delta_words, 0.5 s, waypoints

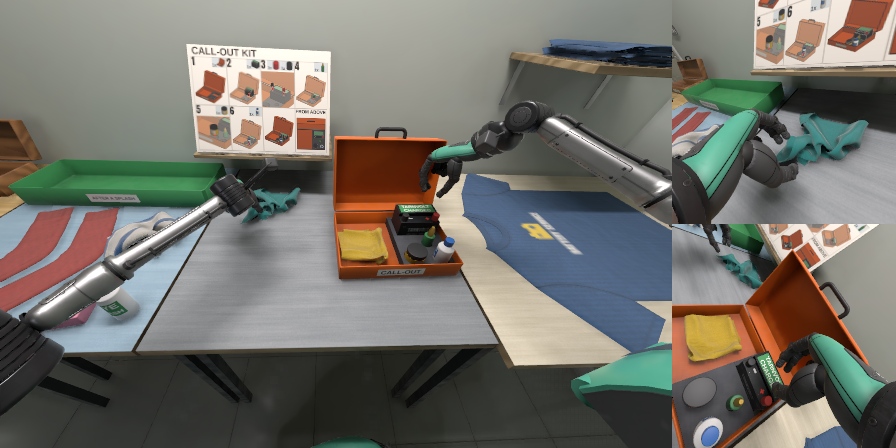R 261 300 483, 0 100 0, -65 0 76, 22, tips 15 28 124, 24 65 125, 6 65 125, -10 40 66, -21 39 59. L -219 395 520, 17 87 45, 74 19 -65, 40, tips 15 -19 124, 23 -74 125, 6 -74 125, -10 -40 66, -21 -39 59. Base. Head -16 33. Camera 1278, 3 66 75, 100 -4 0

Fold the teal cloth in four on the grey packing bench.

R right 0 close 1t500500500i500500500r500500500l500500500 L left 43 down 25 away 14 tipnear 1 ccw 14 tipright 7 close 1t500500500r500500501l500500500 B500500500 E500500
